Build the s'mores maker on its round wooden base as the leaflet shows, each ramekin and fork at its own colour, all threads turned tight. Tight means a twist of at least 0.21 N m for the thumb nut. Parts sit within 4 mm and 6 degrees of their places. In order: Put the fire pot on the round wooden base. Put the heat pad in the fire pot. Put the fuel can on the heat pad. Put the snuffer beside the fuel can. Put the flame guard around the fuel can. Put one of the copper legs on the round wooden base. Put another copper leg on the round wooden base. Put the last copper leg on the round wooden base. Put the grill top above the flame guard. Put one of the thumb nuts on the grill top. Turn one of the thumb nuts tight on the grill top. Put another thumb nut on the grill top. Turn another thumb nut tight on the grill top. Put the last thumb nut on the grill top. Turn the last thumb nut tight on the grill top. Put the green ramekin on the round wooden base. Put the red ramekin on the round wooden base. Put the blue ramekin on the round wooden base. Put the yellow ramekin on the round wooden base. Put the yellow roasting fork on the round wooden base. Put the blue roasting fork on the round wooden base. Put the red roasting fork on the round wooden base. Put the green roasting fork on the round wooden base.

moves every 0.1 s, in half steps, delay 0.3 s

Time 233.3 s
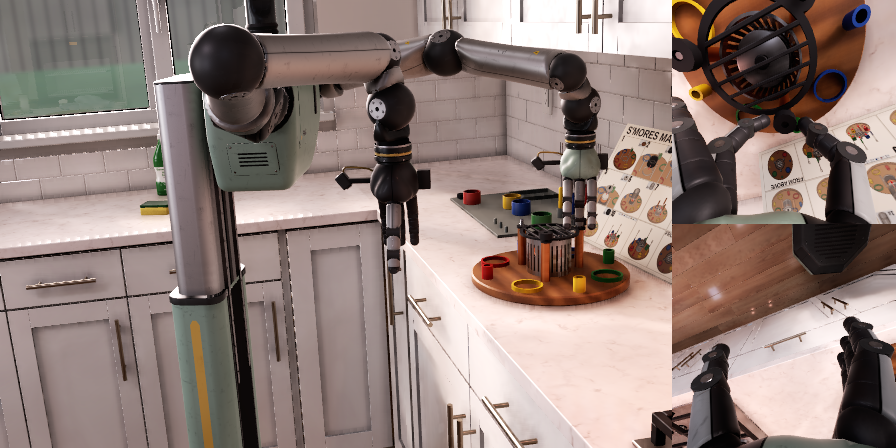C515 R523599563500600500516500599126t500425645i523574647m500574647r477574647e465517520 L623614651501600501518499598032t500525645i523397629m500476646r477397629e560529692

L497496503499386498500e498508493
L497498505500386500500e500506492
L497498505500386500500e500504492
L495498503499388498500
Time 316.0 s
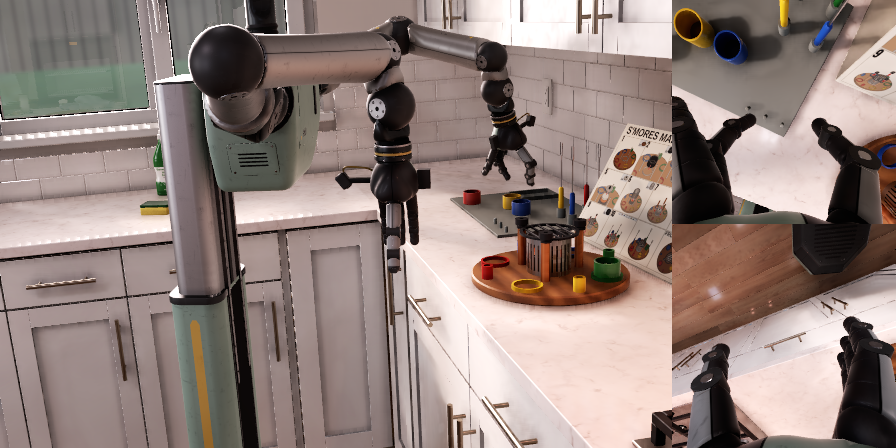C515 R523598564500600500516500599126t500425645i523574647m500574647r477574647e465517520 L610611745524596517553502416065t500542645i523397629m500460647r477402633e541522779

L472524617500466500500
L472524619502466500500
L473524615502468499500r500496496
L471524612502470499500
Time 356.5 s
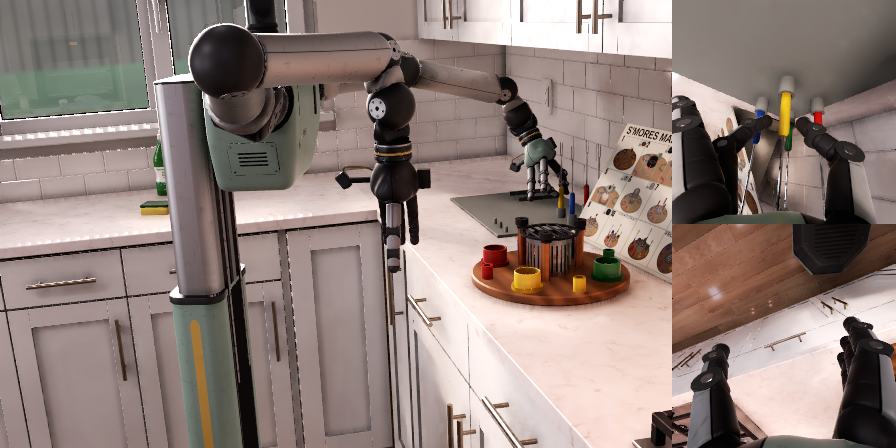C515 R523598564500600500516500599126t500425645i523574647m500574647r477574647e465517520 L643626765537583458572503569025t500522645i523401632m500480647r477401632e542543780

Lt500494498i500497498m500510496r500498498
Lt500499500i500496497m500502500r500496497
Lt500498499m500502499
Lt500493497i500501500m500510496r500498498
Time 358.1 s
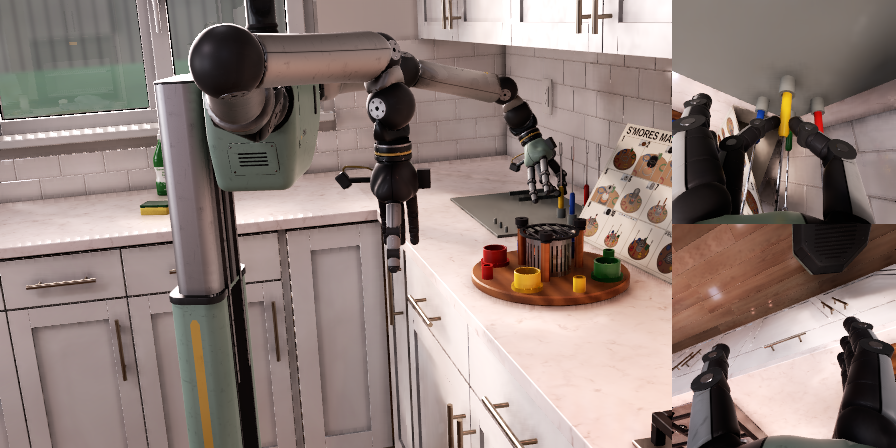C515 R523598564500600500516500599126t500425645i523574647m500574647r477574647e465517520 L643625765537583458572503569007t500514644i523416643m500489646r477412641e542543780

L498478500
hold
L498498500
Lt500491496i500502500
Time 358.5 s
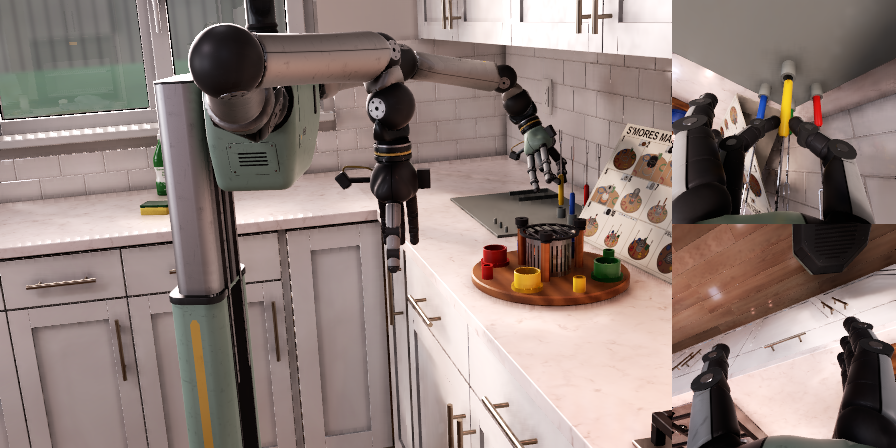C515 R523598564500600500516500599126t500425645i523574647m500574647r477574647e465517520 L643617765538583458572503570007t500514644i523420645m500489646r477416643e541538782

L495496495
L484488473i500501500
L474480448500498500500
L465474427
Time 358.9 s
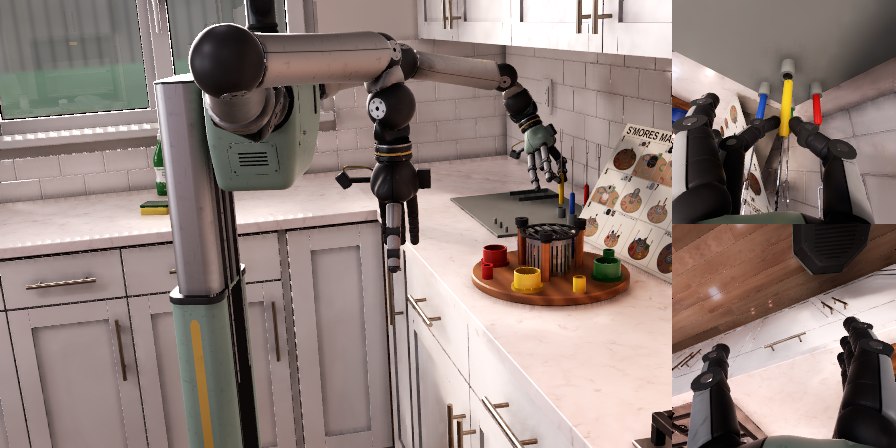C515 R523598564500600500516500599126t500425645i523574647m500574647r477574647e465517520 L643617765537583458572503569007t500514644i523422645m500489646r477416643e541538781

L461468412500498500500
L462466397
L464466390498498501500e495486503
L466466382
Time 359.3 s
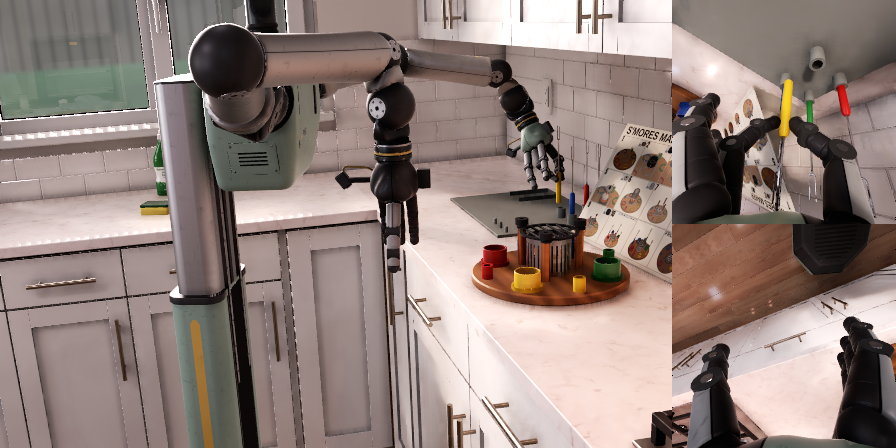C515 R523598564500600500516500599126t500425645i523574647m500574647r477574647e465517520 L637613753538583459571503570007t500514644i523422645m500489646r477416643e536537786

L469466381
L470466381
L471466379500498500500
L473468378e541482459
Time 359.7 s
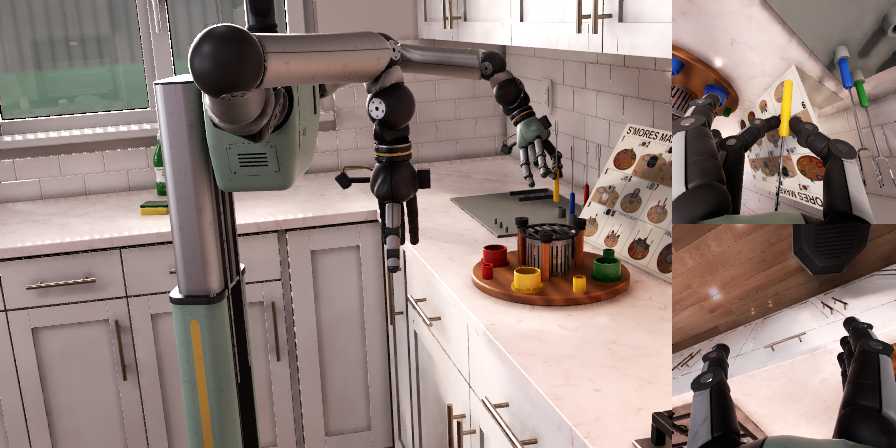C515 R523598564500600500516500599126t500425645i523574647m500574647r477574647e465517520 L630606728538583459570503571007t500514644i523422645m500489646r477416643e534534788

L476472376e548480448
L479472379498500501500e550480441
L478474377e553480431
L479476379500498500500
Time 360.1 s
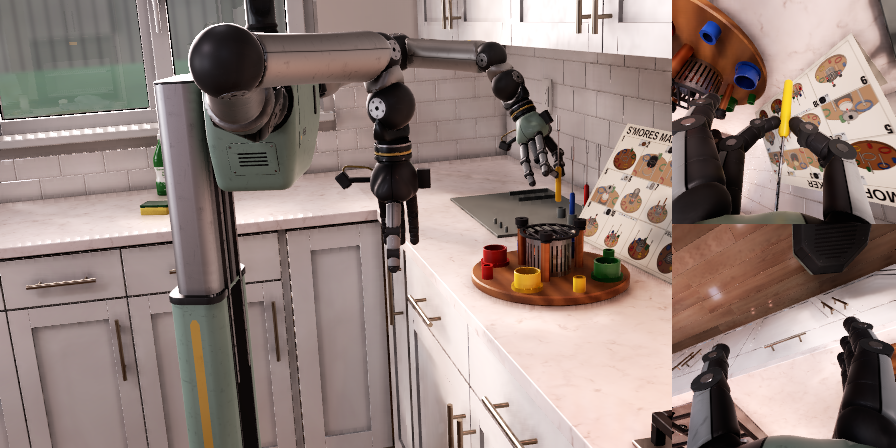C515 R523598564500600500516500599126t500425645i523574647m500574647r477574647e465517520 L624599702539583459569503572007t500514644i523422645m500489646r477416643e540531782

L480480377
L482486376
L482494376e546490400
L483502380498498500500e538490398
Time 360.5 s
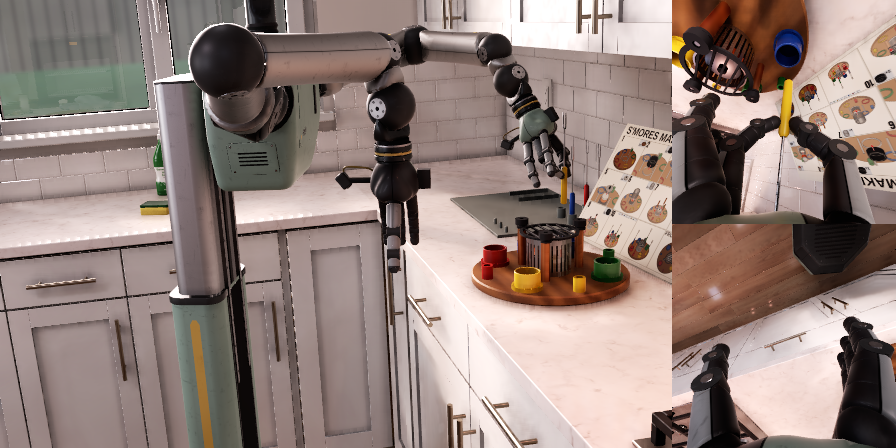C515 R523598564500600500516500599126t500425645i523574647m500574647r477574647e465517520 L620594674539583459568504573007t500514644i523422645m500489646r477416643e551527768

L481510380
L481526388
L479540396500500500500
L478556410
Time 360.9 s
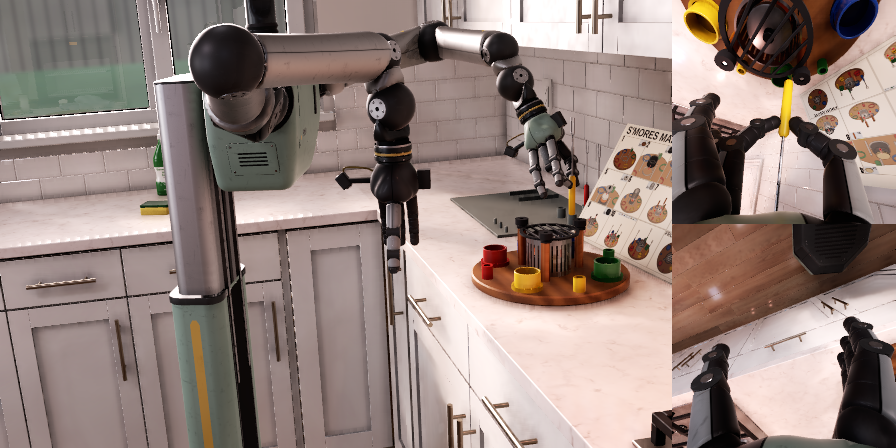C515 R523599563500600500516500599126t500425645i523574647m500574647r477574647e465517520 L617594647539583459568505574007t500514644i523422645m500489646r477416643e560525747

L478564424498498500500
L481562446e504532443
L485550463e503528455
L491528485e502520478
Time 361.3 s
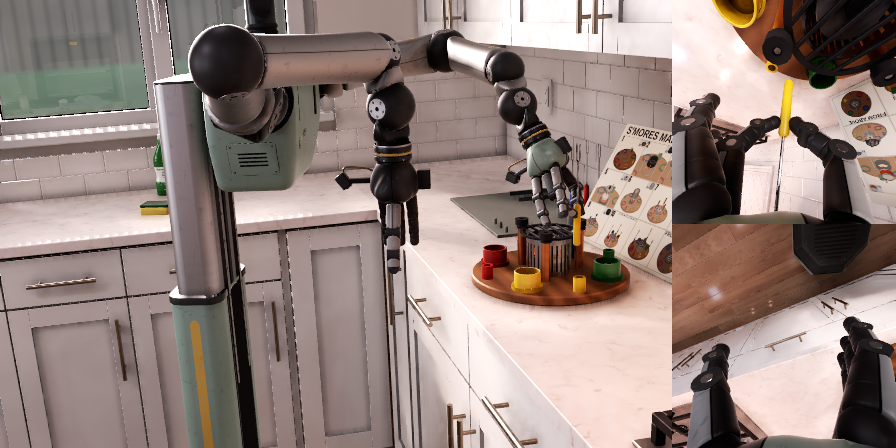C515 R523599563500600500516500599126t500425645i523574647m500574647r477574647e465517520 L613605624538583460567505574007t500514644i523422645m500489646r477416643e565530726

L496508499
hold
hold
hold
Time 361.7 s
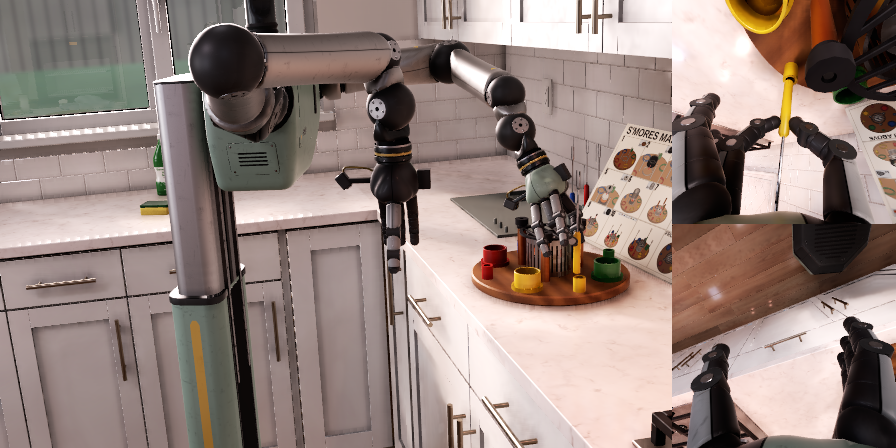C515 R523599563500600500516500599126t500425645i523574647m500574647r477574647e465517520 L610614617539583460567505574007t500514644i523422645m500489646r477416643e566535717

hold
L497498503
L497500505
hold
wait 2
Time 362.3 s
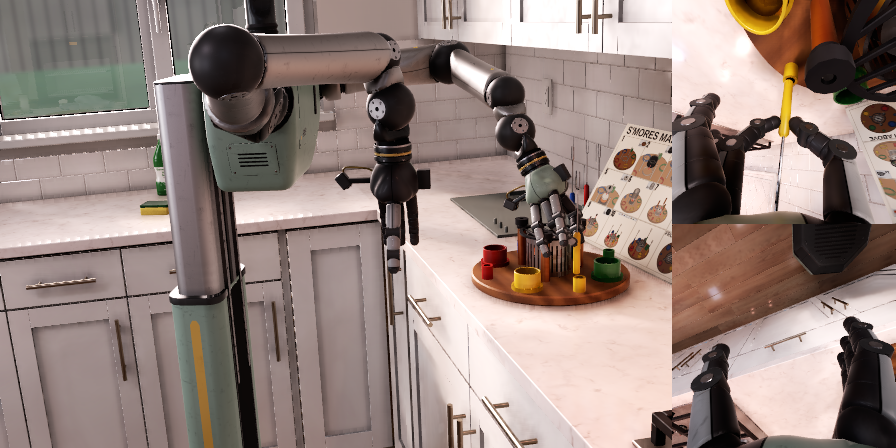C515 R523599563500600500516500599126t500425645i523574647m500574647r477574647e465517520 L610614617539583459567505574007t500514644i523422645m500489646r477416643e566536717

L502500500
L506504500
L504506499
L502504499
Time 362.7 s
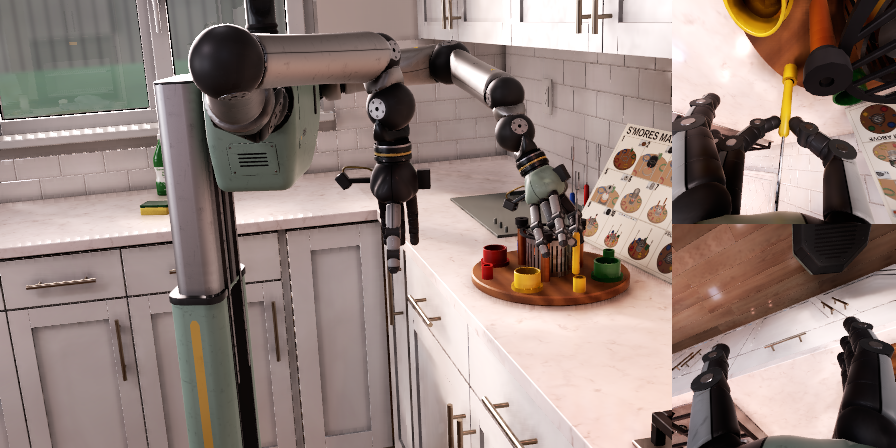C515 R523599563500600500516500599126t500425645i523574647m500574647r477574647e465517520 L610614617539583459567505574007t500514644i523422645m500489646r477416643e566536717

L502504500
L500506502
L498506501
L498504501
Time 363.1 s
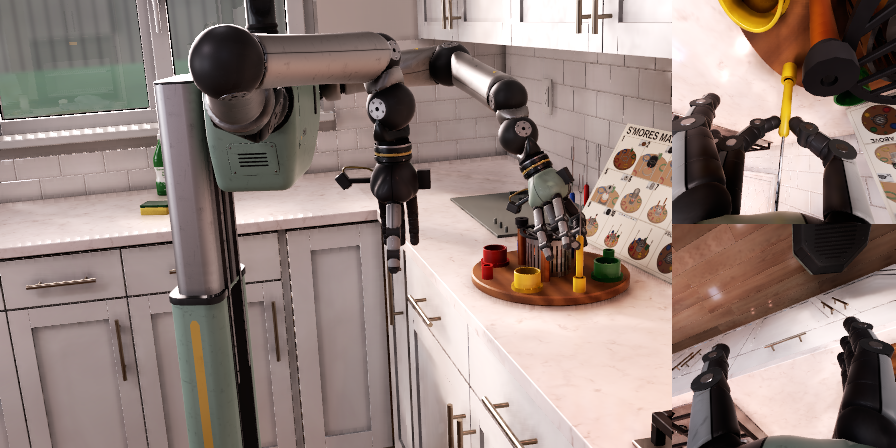C515 R523599563500600500516500599126t500425645i523574647m500574647r477574647e465517520 L612616616539583459567505574007t500514644i523422645m500489646r477416643e566537716

hold
hold
hold
L497508503
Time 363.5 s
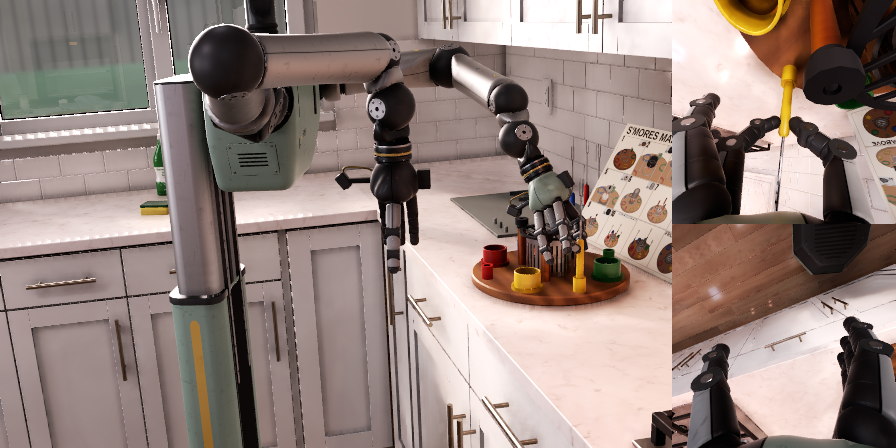C515 R523599563500600500516500599126t500425645i523574647m500574647r477574647e465517520 L612617616539583459567505574007t500514644i523422645m500489646r477416643e566538716

L497518503
L499522504
L500520502
L498510501
L497502503
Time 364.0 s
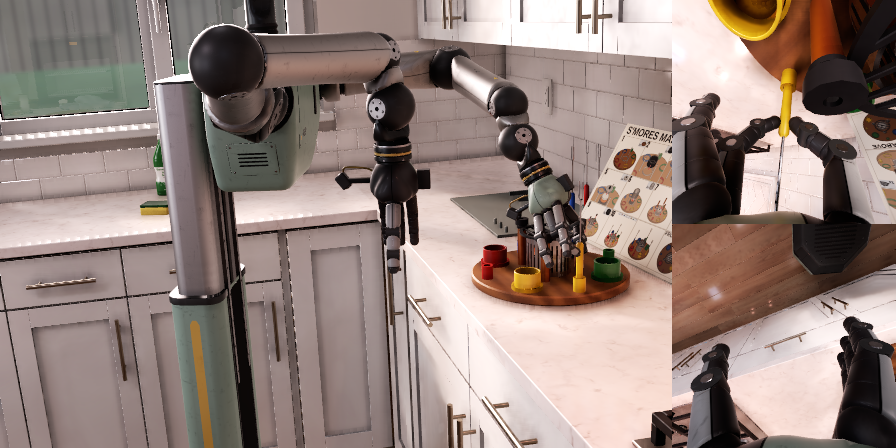C515 R523599563500600500516500599126t500425645i523574647m500574647r477574647e465517520 L612619616539583459567505574007t500514644i523422645m500489646r477416643e566539715

hold
hold
Lt500493497m500512495r500497498
Lt500498499m500504498r500499499
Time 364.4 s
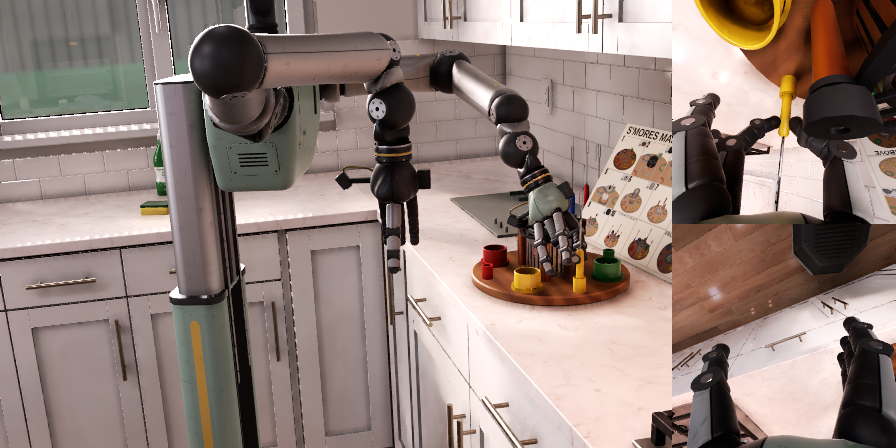C515 R523599563500600500516500599126t500425645i523574647m500574647r477574647e465517520 L612622616539583459567505574007t500514644i523422645m500489646r477416643e566541715

Lt500501500m500499500r500499500
hold
Lt500501500r500498499
Lt500501500m500499500
Lt500503500i500495498m500496500r500496498
Lt500505500m500495500
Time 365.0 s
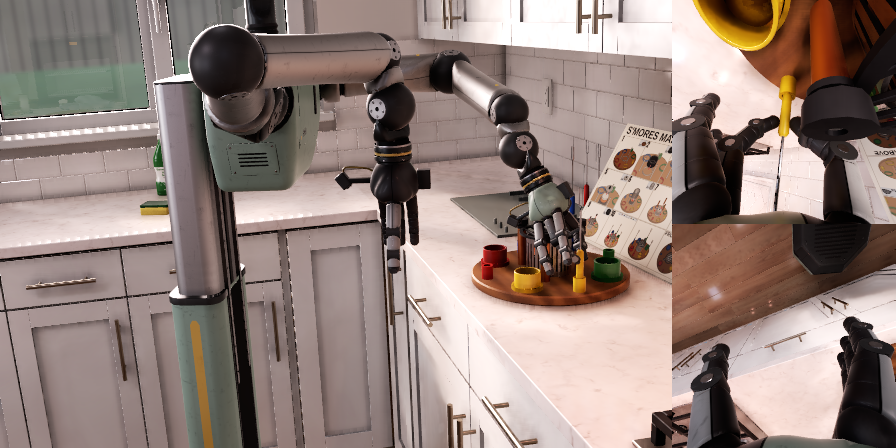C515 R523599563500600500516500599126t500425645i523574647m500574647r477574647e465517520 L612622616539583459567505574011t500516644i523422645m500487646r477417643e566541715

Lt500504500i500492496r500494496
Lt500502500i500487492r500494496
Li500487492r500489492
Li500488491m500499500r500492494
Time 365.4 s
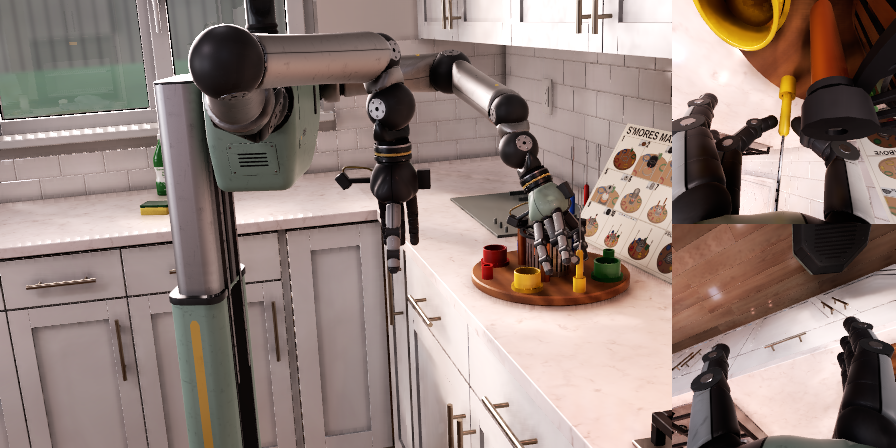C515 R523599563500600500516500599126t500425645i523574647m500574647r477574647e465517520 L612622616539583459567505574016t500518644i523419644m500484646r477414642e566541715

Li500490493r500495496
Li500493494r500491493
Li500495496
L495494505t500502500m500498500r500492493
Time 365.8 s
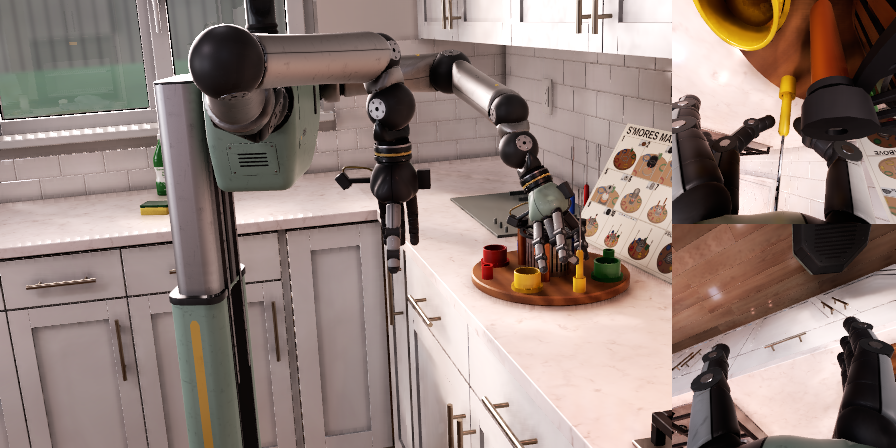C515 R523599563500600500516500599126t500425645i523574647m500574647r477574647e465517520 L612622616539583459567505574020t500520644i523405635m500482646r477406637e566541715

L482476520t500504500m500496500r500496496
L473456541500502500500i500496496r500496496
L483444566r500497498
L502444591500502502500r500498498e493464583
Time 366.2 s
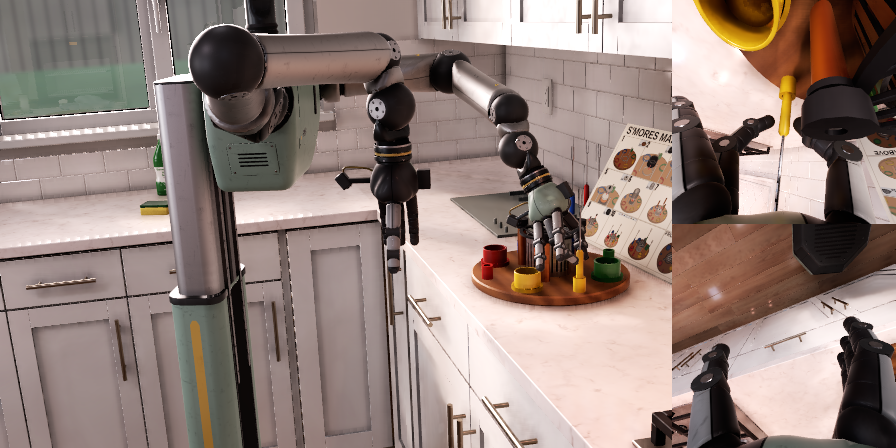C515 R523599563500600500516500599126t500425645i523574647m500574647r477574647e465517520 L611622616539583459567505574021t500520645i523400632m500481646r477401632e566541716

L515450609i500498498r500496496e486468595
L522464617r500498498e479480600
L520480623500502500500r500498498e469488604
L518488624500504500500
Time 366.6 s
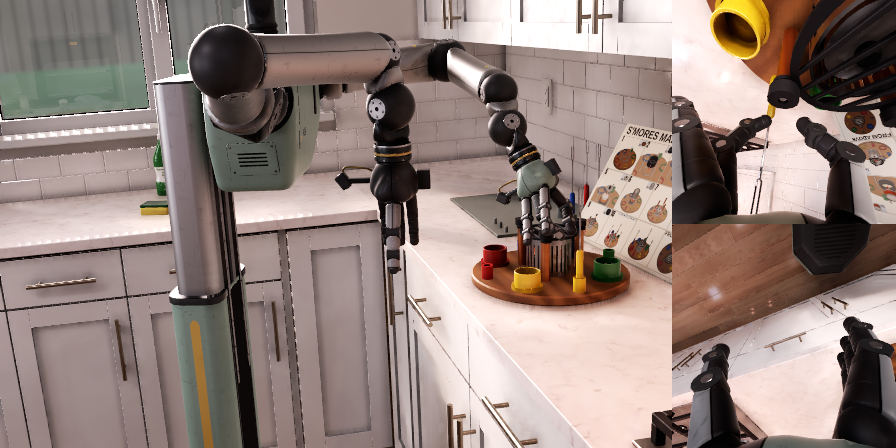C515 R523598563500600500516500599126t500425645i523574647m500574647r477574647e465517520 L609611630538583459568505573028t500524645i523400631m500478646r477400631e565534731

L513496625
L515500628500502500500
L514508630502504500500
L515510626e450508574
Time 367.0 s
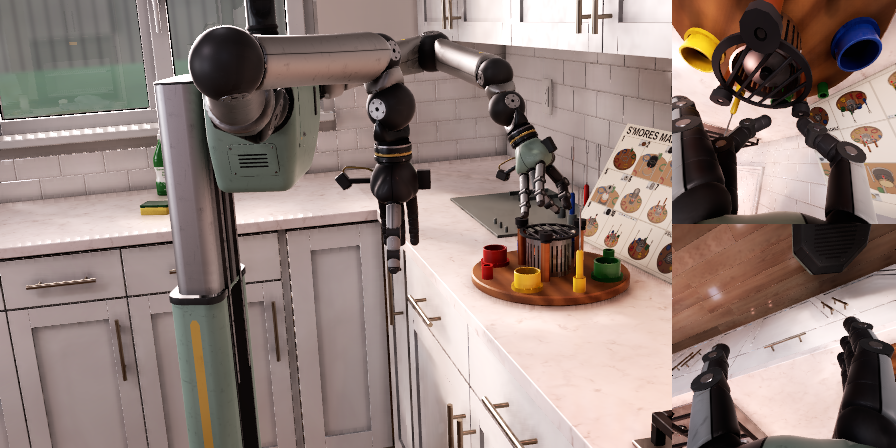C515 R523599564500600500516500599126t500425645i523574647m500574647r477574647e465518520 L614606656538583458569505572028t500524645i523401632m500478646r477398629e559531754

L515512626500502500500e448504567
L516512624500504498500e447504561
L515512626
L518512624500502500500
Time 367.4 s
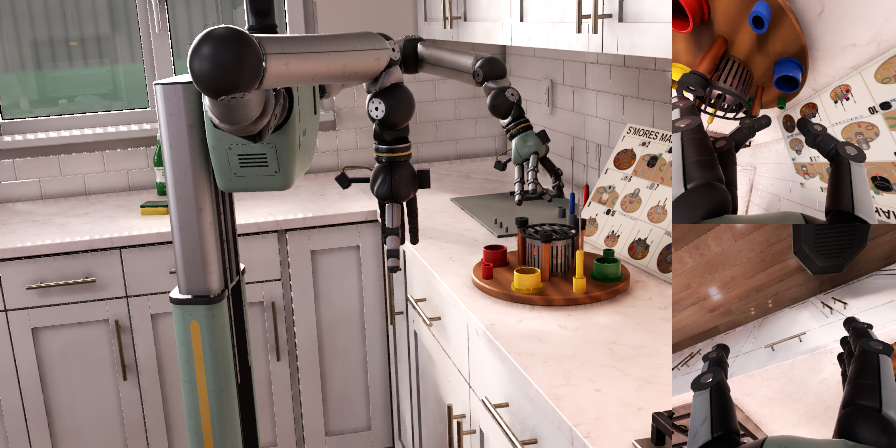C515 R523598564500600500516500599126t500425645i523574647m500574647r477574647e465517520 L617608684537583458570505571028t500524645i523401632m500478646r477397629e547533774

L518516624500504500500
L520516623500504498500
L527516620502504499500
L534518618502506500500e502500499
